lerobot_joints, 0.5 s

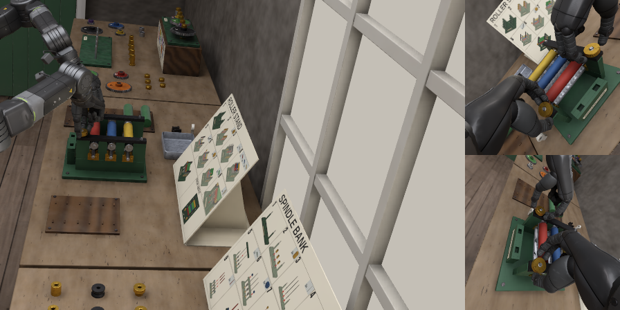R joints 119 42 -90 98 110 -63 -13, 524 -86 139, 1 -1 -100, 36 93 -1, 33, tips 15 23 124, 24 71 125, 7 71 125, -10 40 65, -21 39 57. L joints 130 37 -101 111 82 -66 58, 524 71 138, 0 0 -100, -93 36 0, 32, tips 15 -23 124, 24 -71 125, 6 -71 125, -10 -40 63, -21 -39 58. Torso joints 149. Base. Camera 559 -1701 918, 22 87 -45, 97 -17 15
{"right_j1.pos": 118.6, "right_j2.pos": 41.7, "right_j3.pos": -90.2, "right_j4.pos": 98.0, "right_j5.pos": 110.5, "right_j6.pos": -62.9, "right_j7.pos": -12.8, "right_grip.pos": 35, "right_thumb_x.pos": 14.8, "right_thumb_y.pos": 22.6, "right_thumb_z.pos": 124.2, "right_index_x.pos": 24.1, "right_index_y.pos": 71.0, "right_index_z.pos": 125.2, "right_middle_x.pos": 6.7, "right_middle_y.pos": 70.8, "right_middle_z.pos": 125.2, "right_ring_x.pos": -9.8, "right_ring_y.pos": 40.1, "right_ring_z.pos": 64.9, "right_little_x.pos": -21.4, "right_little_y.pos": 39.3, "right_little_z.pos": 57.0, "left_j1.pos": 130.1, "left_j2.pos": 36.6, "left_j3.pos": -101.3, "left_j4.pos": 110.8, "left_j5.pos": 82.0, "left_j6.pos": -65.6, "left_j7.pos": 57.6, "left_grip.pos": 34, "left_thumb_x.pos": 15.1, "left_thumb_y.pos": -23.4, "left_thumb_z.pos": 124.5, "left_index_x.pos": 23.5, "left_index_y.pos": -71.1, "left_index_z.pos": 125.3, "left_middle_x.pos": 6.0, "left_middle_y.pos": -70.5, "left_middle_z.pos": 125.2, "left_ring_x.pos": -9.9, "left_ring_y.pos": -40.0, "left_ring_z.pos": 62.7, "left_little_x.pos": -21.4, "left_little_y.pos": -39.1, "left_little_z.pos": 57.9, "t1.pos": 149.2, "forward.pos": 0.0, "left.pos": 0.0, "turn_left.pos": 0.0}

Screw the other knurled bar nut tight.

{"right_j1.pos": 110.9, "right_j2.pos": 25.8, "right_j3.pos": -80.7, "right_j4.pos": 69.5, "right_j5.pos": 128.7, "right_j6.pos": -97.4, "right_j7.pos": -75.3, "right_grip.pos": 34, "right_thumb_x.pos": 14.4, "right_thumb_y.pos": 22.5, "right_thumb_z.pos": 124.3, "right_index_x.pos": 24.1, "right_index_y.pos": 70.5, "right_index_z.pos": 125.2, "right_middle_x.pos": 6.2, "right_middle_y.pos": 70.5, "right_middle_z.pos": 125.2, "right_ring_x.pos": -9.8, "right_ring_y.pos": 40.2, "right_ring_z.pos": 66.2, "right_little_x.pos": -21.5, "right_little_y.pos": 39.3, "right_little_z.pos": 59.7, "left_j1.pos": 137.3, "left_j2.pos": 17.6, "left_j3.pos": -108.6, "left_j4.pos": 102.1, "left_j5.pos": 87.4, "left_j6.pos": -93.1, "left_j7.pos": 115.0, "left_grip.pos": 34, "left_thumb_x.pos": 14.3, "left_thumb_y.pos": -23.3, "left_thumb_z.pos": 124.5, "left_index_x.pos": 23.4, "left_index_y.pos": -71.0, "left_index_z.pos": 125.3, "left_middle_x.pos": 6.0, "left_middle_y.pos": -70.5, "left_middle_z.pos": 125.2, "left_ring_x.pos": -9.9, "left_ring_y.pos": -40.0, "left_ring_z.pos": 66.2, "left_little_x.pos": -21.1, "left_little_y.pos": -39.2, "left_little_z.pos": 59.4, "t1.pos": 147.2, "forward.pos": 0.1, "left.pos": 0.0, "turn_left.pos": 0.0}
